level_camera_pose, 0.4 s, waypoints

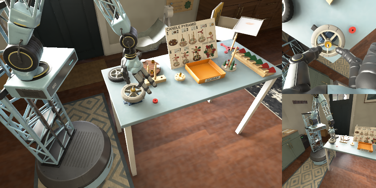R -66 659 761, 1 100 0, 85 0 -52, 42, tips 0 -34 176, 30 125 157, 0 32 178, -30 125 157. Base. Camera 803, -2 70 71, 100 3 0
R484665440501600500585500448042t500500500i500500500m500500500r500500500 B500500500

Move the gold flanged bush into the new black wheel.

R483675440499600500583500445042i500500501r500500501
